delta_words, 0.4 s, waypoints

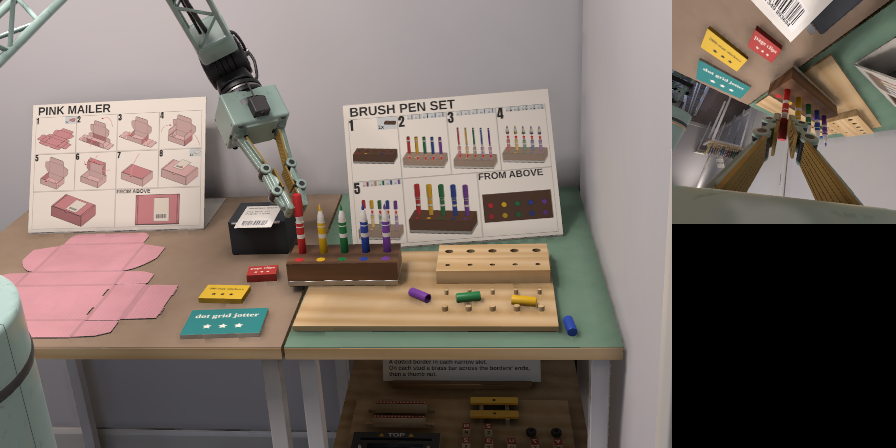R -132 583 1561, 36 66 -66, 88 1 48, 15. Base. Camera 1519, -3 38 93, 100 9 0

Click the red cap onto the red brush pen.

R down 11 tipaway 1 close 14 B500500500
